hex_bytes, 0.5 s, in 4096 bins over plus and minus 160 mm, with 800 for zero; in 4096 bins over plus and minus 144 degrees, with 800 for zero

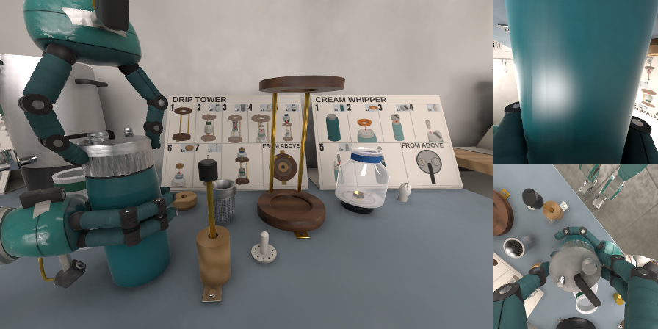R -157 42 222, 1 100 1, -61 1 -79, 66, tips 0 -43 146, 12 39 146, -12 40 147. L -123 130 246, 85 1 53, -53 -1 85, 33, tips 0 27 144, 12 -23 145, -12 -23 145. Base. Head -10 17. Camera 231, 0 30 95, 100 0 0

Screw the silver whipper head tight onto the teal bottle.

7D68078028007FDB77994800800800800800800800800800800800800800800800DC5800800800800800800800800800800800800800800
